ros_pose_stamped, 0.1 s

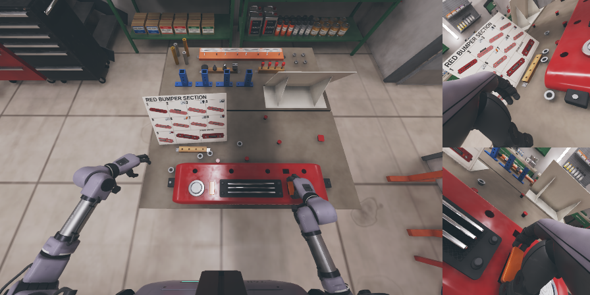R 303 -357 79, 2 -1 -100, 100 0 2, 64, tips 15 5 124, 24 84 125, 5 85 125, -12 42 57, -27 39 52. L 390 391 142, 2 -2 -100, -82 57 -3, 64, tips 15 -8 124, 24 -86 125, 5 -86 126, -11 -40 66, -27 -37 59. Base. Head 0 69. Camera 216 0 875, 36 0 -93, 0 -100 0
right_pose: {position: {x: 0.3031, y: -0.3575, z: 0.0795}, orientation: {x: 0.707, y: 0.707, z: 0.005, w: 0.011}}
right_gripper: {position: 0.0643}
right_thumb: {thumb_x: 0.0146, thumb_y: 0.0055, thumb_z: 0.1245}
right_index: {index_x: 0.0239, index_y: 0.0844, index_z: 0.1252}
right_middle: {middle_x: 0.0050, middle_y: 0.0851, middle_z: 0.1250}
right_ring: {ring_x: -0.0116, ring_y: 0.0418, ring_z: 0.0572}
right_little: {little_x: -0.0275, little_y: 0.0391, little_z: 0.0522}
left_pose: {position: {x: 0.3903, y: 0.3907, z: 0.1425}, orientation: {x: -0.461, y: 0.887, z: -0.012, w: 0.005}}
left_gripper: {position: 0.0636}
left_thumb: {thumb_x: 0.0152, thumb_y: -0.0075, thumb_z: 0.1243}
left_index: {index_x: 0.0240, index_y: -0.0859, index_z: 0.1254}
left_middle: {middle_x: 0.0050, middle_y: -0.0863, middle_z: 0.1255}
left_ring: {ring_x: -0.0113, ring_y: -0.0404, ring_z: 0.0662}
left_little: {little_x: -0.0270, little_y: -0.0373, little_z: 0.0590}
base: {forward: 0.0000, left: 0.0000, turn_left: 0.000}
head: {pan: -0.001, tilt: 1.201}

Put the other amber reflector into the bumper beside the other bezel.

right_pose: {position: {x: 0.3031, y: -0.3575, z: 0.0675}, orientation: {x: 0.707, y: 0.707, z: 0.005, w: 0.011}}
right_gripper: {position: 0.0496}
right_thumb: {thumb_x: 0.0156, thumb_y: 0.0105, thumb_z: 0.1245}
right_index: {index_x: 0.0239, index_y: 0.0814, index_z: 0.1252}
right_middle: {middle_x: 0.0050, middle_y: 0.0826, middle_z: 0.1245}
right_ring: {ring_x: -0.0114, ring_y: 0.0410, ring_z: 0.0579}
right_little: {little_x: -0.0272, little_y: 0.0388, little_z: 0.0525}
left_pose: {position: {x: 0.3903, y: 0.3910, z: 0.1425}, orientation: {x: -0.461, y: 0.887, z: -0.012, w: 0.005}}
left_gripper: {position: 0.0639}
left_thumb: {thumb_x: 0.0154, thumb_y: -0.0077, thumb_z: 0.1243}
left_index: {index_x: 0.0238, index_y: -0.0858, index_z: 0.1254}
left_middle: {middle_x: 0.0050, middle_y: -0.0864, middle_z: 0.1255}
left_ring: {ring_x: -0.0113, ring_y: -0.0404, ring_z: 0.0663}
left_little: {little_x: -0.0273, little_y: -0.0375, little_z: 0.0587}
base: {forward: 0.0001, left: 0.0000, turn_left: 0.000}
